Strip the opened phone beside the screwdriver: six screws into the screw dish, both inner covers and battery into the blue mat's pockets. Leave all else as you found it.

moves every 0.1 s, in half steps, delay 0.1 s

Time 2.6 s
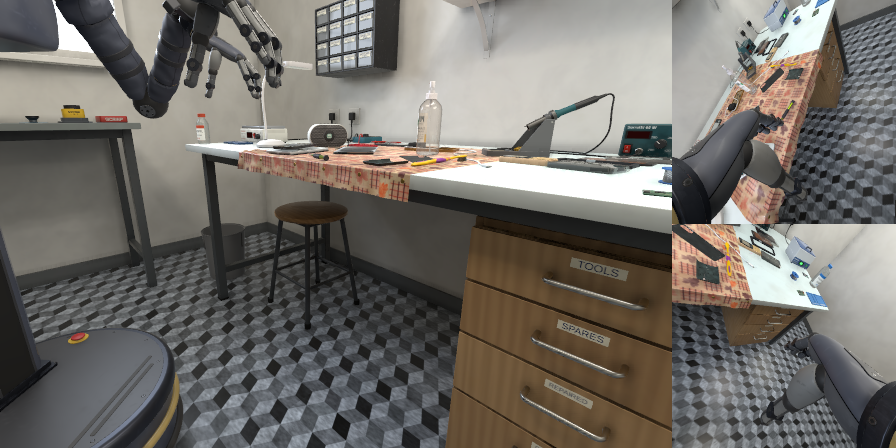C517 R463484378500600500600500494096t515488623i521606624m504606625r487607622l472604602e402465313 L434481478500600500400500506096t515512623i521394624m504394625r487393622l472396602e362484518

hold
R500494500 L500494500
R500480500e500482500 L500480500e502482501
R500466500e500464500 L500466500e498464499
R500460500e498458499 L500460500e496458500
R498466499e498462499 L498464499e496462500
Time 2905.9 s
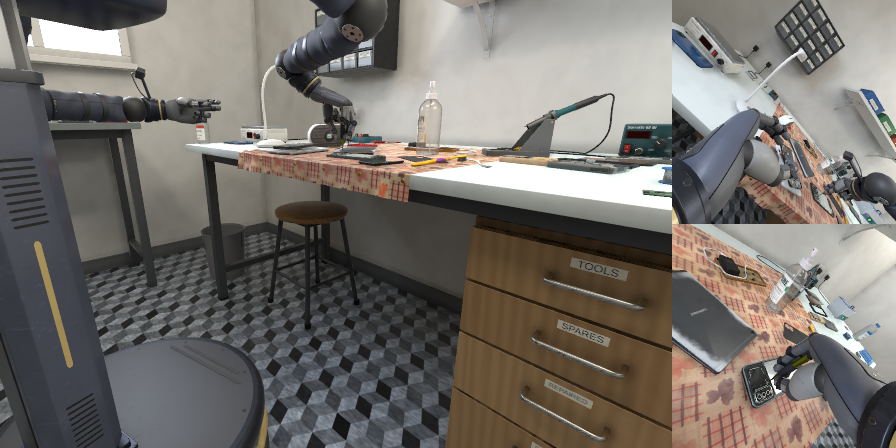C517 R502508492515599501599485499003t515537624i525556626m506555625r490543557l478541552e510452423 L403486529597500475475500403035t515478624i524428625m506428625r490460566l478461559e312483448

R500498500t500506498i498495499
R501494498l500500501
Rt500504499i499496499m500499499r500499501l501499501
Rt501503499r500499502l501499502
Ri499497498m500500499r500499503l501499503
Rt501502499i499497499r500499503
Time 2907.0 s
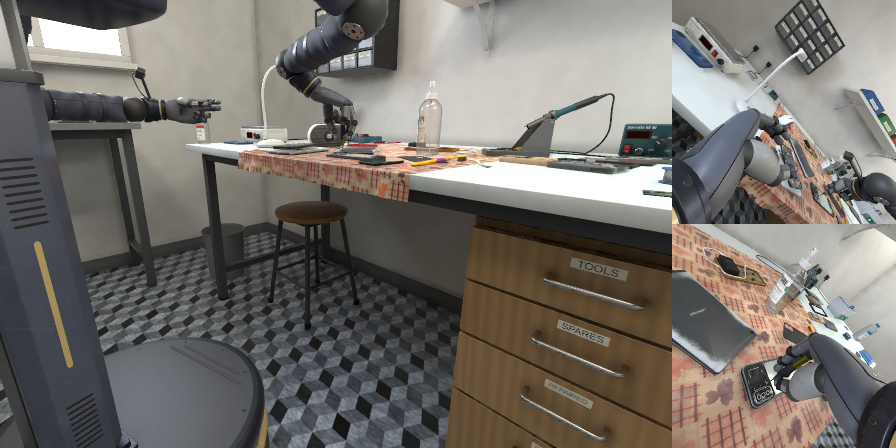C517 R503508492515599501599485499004t515537624i524556626m506556625r490541560l478540555e510451423 L403486529597500475475500403035t515478624i524428625m506428625r490460566l478461559e312483448

Rt501509497r500501497l500501498
Rt501508497i499494497
Rt501507498m500498499
R500502500t501506498i499495498
hold
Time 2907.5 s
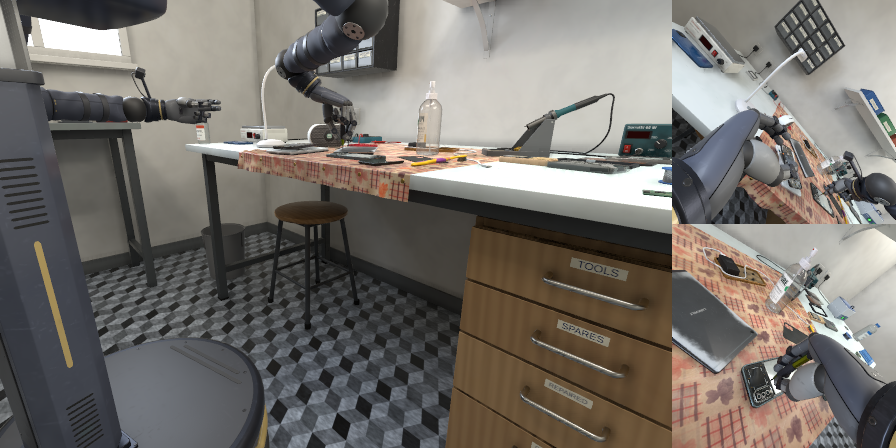C517 R502508492515599501599485499004t515537624i524556626m506556625r490542557l478541552e510451423 L403486529597500475475500403035t515478624i524428625m506428625r490460566l478461559e312483448

Rt501509497i498494498m500497498
Rt501511497i498493498m500496498
Rt502512496i498492497m500495498
Rt502513496i498491497m500494498
Rt502512496i498492497m500495498l500500499
Rt501510496i498493497m500496498
R500498500t501509497i498494498
R500494500t501508497m500497498r499501499
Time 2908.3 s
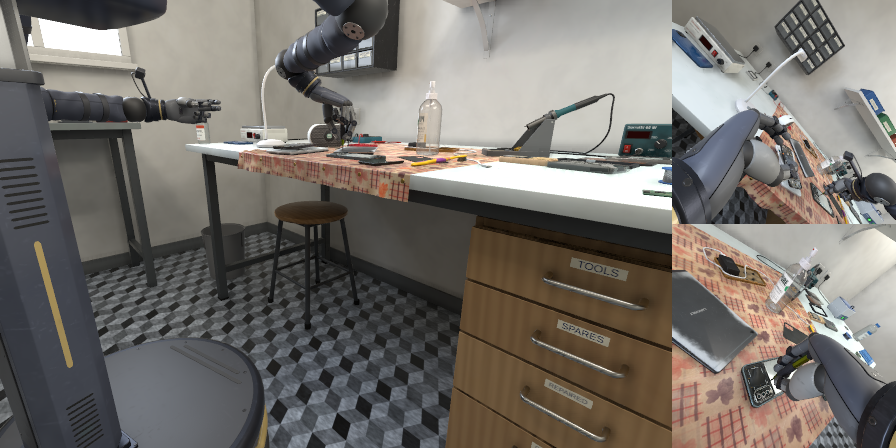C517 R502508492515599501599485499003t515538624i524556626m506555625r490542556l478541551e510451423 L403486529597500475475500403035t515478624i524428625m506428625r490460566l478461559e312483448

hold
Rt501508498i499494498m500497499
hold
R501500503t501510497i499493498
R501502503t501509497i498494498
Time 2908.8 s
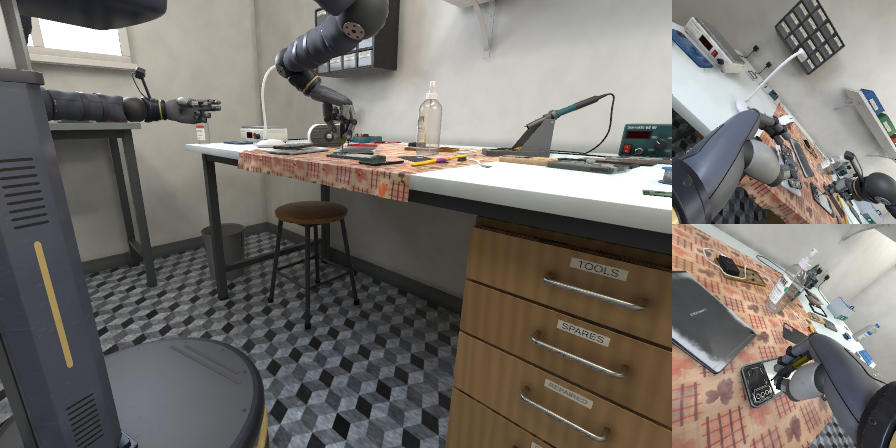C517 R502507492515599501599485499004t515537624i524556626m506556625r489543556l478541551e510451423 L403486529597500475475500403035t515478624i524428625m506428625r490460566l478461559e312483448

R500506500t501507498
Rt501506498i498495498m500498499l501500501
Rt501505498r500499501
Ri499496498r500499502l501500502
hold
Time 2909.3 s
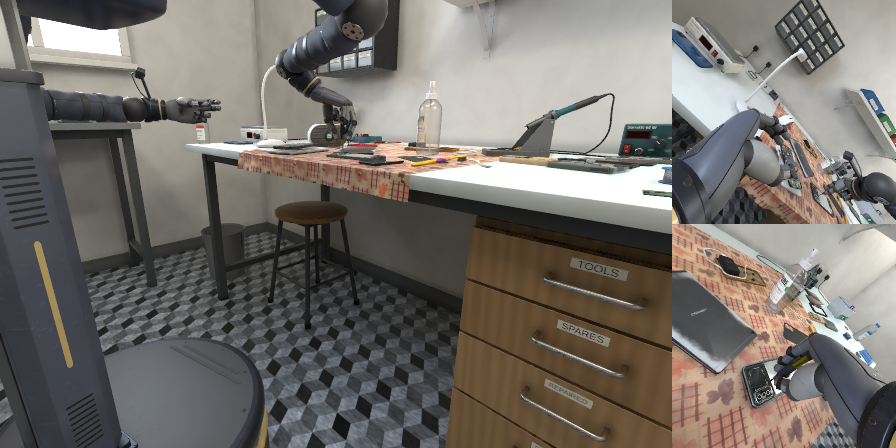C517 R502508492515599501599485499004t515537624i524557626m506556625r489543556l478541551e510451423 L403486529597500475475500403035t515478624i524428625m506428625r490460566l478461559e312483448

Rt501508498i499494498m500497499
Rt501511497i499493498m500496498r500500499
Ri498492498l500500499
Rt501511496m500495498r500501498
Rt501512496i498492497
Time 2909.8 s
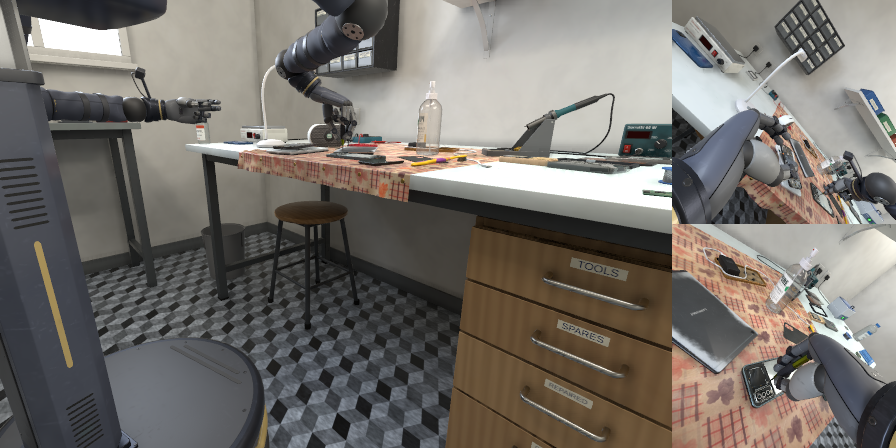C517 R502508492515599501599485499003t515538624i524556626m506555625r490542557l478541552e510451423 L403486529597500475475500403035t515478624i524428625m506428625r490460566l478461559e312483448

Rt501511496
Rt501510497i498493497m500496498
Rt501509497i498494498m500497498
Rt501508497
Rm500497499
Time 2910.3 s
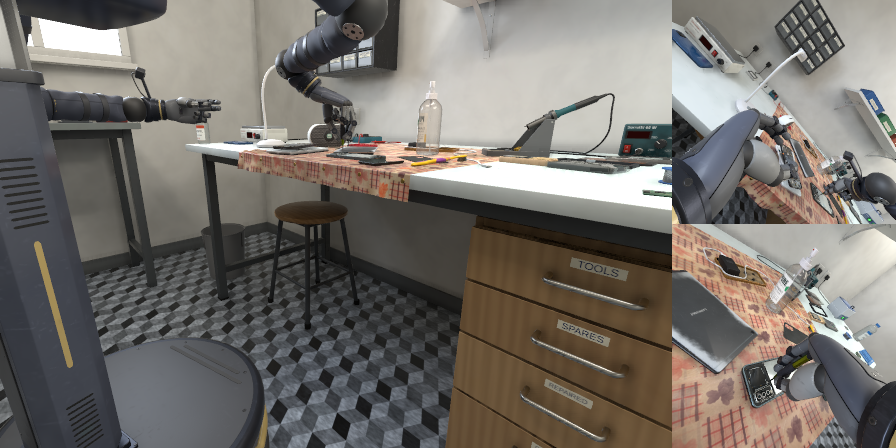C517 R502508492515599501599485499003t515538624i524556626m506555625r490543556l478541551e510451423 L403486529597500475475500403035t515478624i524428625m506428625r490460566l478461559e312483448

R500502500t501509497m500496499
R500504500t501512496i498492497m500495498
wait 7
Rt501510497i499494498m500497499
Rt501502499i499500499m500502500r500498504l500500502
Rt500493500i500507499m500508500r501496506l501497505
Rt500490501i500509500m500510501r500498505l501498504
R501504498t500490501i500509500m501510501r500500503
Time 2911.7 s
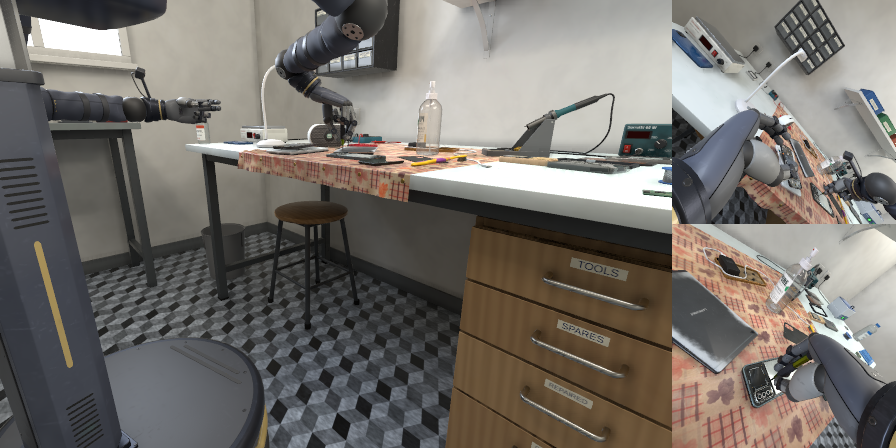C517 R502508492515599501599485499007t515536624i524558625m506558625r490541559l478540554e510451423 L403486529597500475475500403035t515478624i524428625m506428625r490460566l478461559e312483448

Rt500495500i500505500m501504500r500500502l500500502
R500504500i499501500m500501500r500499503
Rr500500502
R500506500i500499500r500500502l501500502
R499508497
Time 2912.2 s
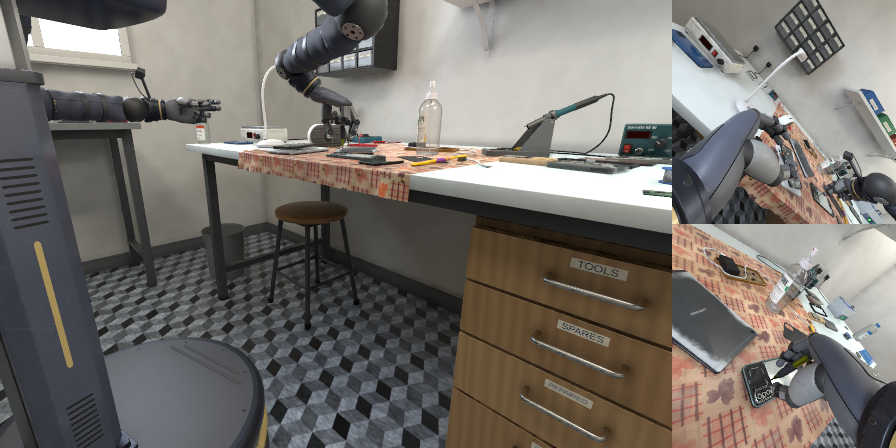C517 R502508492515599501599485499023t515528624i523566626m506566625r490540564l478539557e510451423 L403486529597500475475500403035t515478624i524428625m506428625r490460566l478461559e312483448

Rr500500502
R499508497500500500500l500500501
hold
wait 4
R502508501
Rt500503501i500496500m500496500
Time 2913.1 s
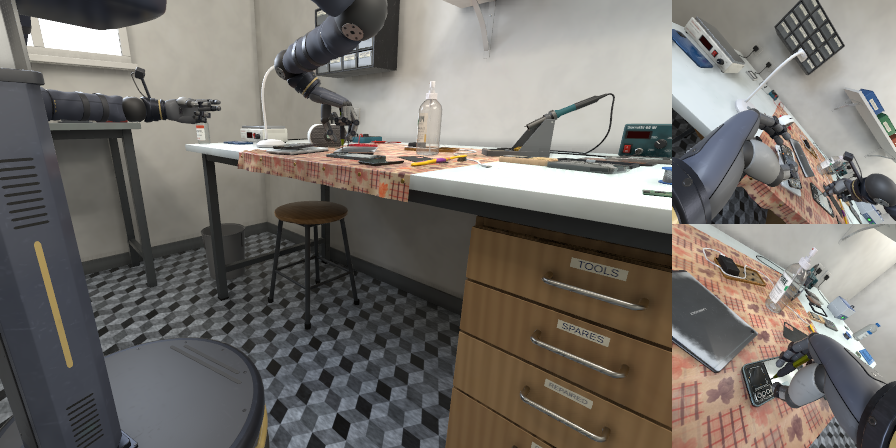C517 R502508492516599501599484498023t515528624i524565625m506566625r490540566l479539559e510451423 L403486529597500475475500403035t515478624i524428625m506428625r490460566l478461559e312483448

Ri500495500m500495500
Rt500504500i500495500m500495500
Rt500506500i500495500m500495500
Rt500506500i500495500m500495500
Rm500495500
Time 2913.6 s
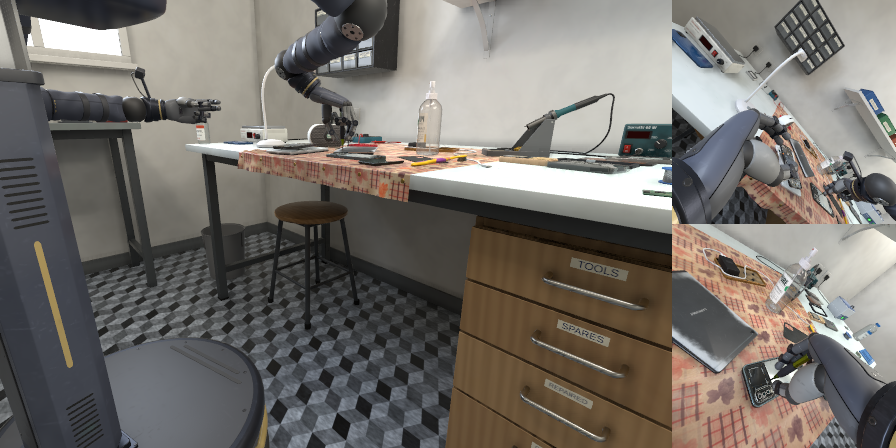C517 R502508492516599501599484498013t515532625i524560625m506560626r490540566l479539559e510451423 L403486529597500475475500403035t515478624i524428625m506428625r490460566l478461559e312483448

R501508498t500501499i499498499m500499499
Rt501506497i499496498m500497498r500500498l500500499
Rt501513495i498493497m500494496r500500497l501500497
Rt502516494i498491497m500492496
Rr500500497l501501497
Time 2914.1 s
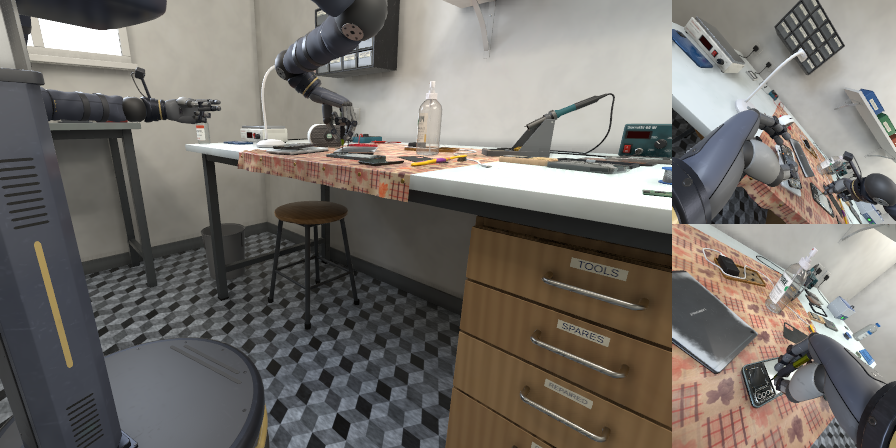C517 R502508492516599501599484498004t515537623i524558625m506556624r490540564l479539558e510451423 L403486529597500475475500403035t515478624i524428625m506428625r490460566l478461559e312483448

R501510498i498491497r500500497l501500497
R501512498t501515495i498490497r500500497
R500514496500496500500r500500497l500500498
R500514496500490500500r500500497l500500498
R502512497499486502500
R502512497499484502500r500501498l500501498
